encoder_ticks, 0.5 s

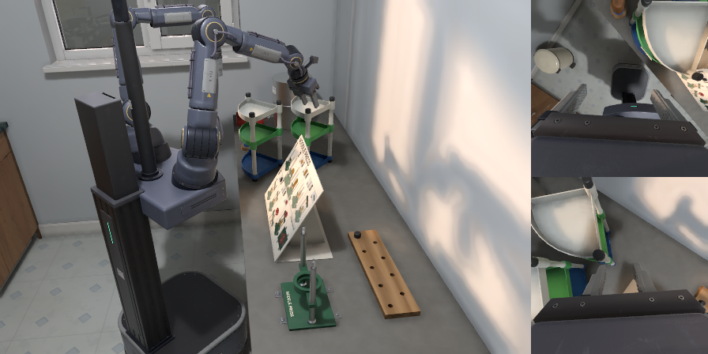R joints -53 33 -75 96 28 42 -28, 553 -264 361, 48 -1 -87, -2 -100 0, 46. L joints -22 12 0 87 -18 89 24, 415 164 443, 0 0 -100, 0 -100 0, 110. Torso joints 584. Base. Camera -700 -1262 936, 61 62 -49, 70 -72 -3
1440,2428,1198,3137,2370,2525,1725,46,1795,2190,2046,3034,1838,3058,2318,110,584,0,0,2048

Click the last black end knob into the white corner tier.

1680,2271,1311,3210,2380,2502,1373,46,1794,2190,2046,3031,1838,3061,2318,110,582,0,0,2048
